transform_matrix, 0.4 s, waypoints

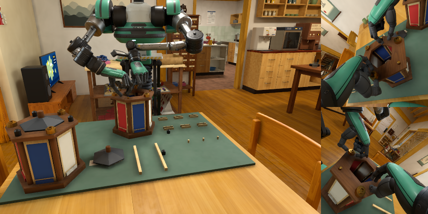R 503 -46 212, -4 24 -97, -20 95 25, 14, tips 15 33 124, 24 62 125, 6 62 125, -10 40 66, -21 39 60. L 366 2 195, 1 -1 -100, -90 -43 0, 19, tips 17 -23 106, 17 -71 108, 6 -44 74, -10 -40 66, -21 -39 59. Base. Camera 1404 95 468, -94 2 -34, 3 100 0
right matrix: -0.980 -0.196 -0.042 0.503 -0.200 0.949 0.244 -0.046 -0.008 0.248 -0.969 0.212; gripper: 0.014; thumb: 0.015 0.033 0.124; index: 0.024 0.062 0.125; middle: 0.006 0.062 0.125; ring: -0.010 0.040 0.066; little: -0.021 0.039 0.060
left matrix: 0.430 -0.903 0.006 0.366 -0.903 -0.430 -0.010 0.002 0.012 -0.001 -1.000 0.195; gripper: 0.019; thumb: 0.017 -0.023 0.106; index: 0.017 -0.071 0.108; middle: 0.006 -0.044 0.074; ring: -0.010 -0.040 0.066; little: -0.021 -0.039 0.059
base: 0.000 0.000 0.000

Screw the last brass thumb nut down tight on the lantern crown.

right matrix: -0.980 -0.191 -0.054 0.502 -0.198 0.950 0.243 -0.047 0.004 0.249 -0.969 0.203; gripper: 0.025; thumb: 0.016 0.023 0.127; index: 0.024 0.062 0.126; little: -0.021 0.039 0.059
left matrix: 0.479 -0.878 -0.001 0.367 -0.878 -0.479 0.000 0.002 -0.001 0.001 -1.000 0.194; gripper: 0.020; thumb: 0.016 -0.023 0.107; index: 0.016 -0.071 0.108; ring: -0.010 -0.040 0.065
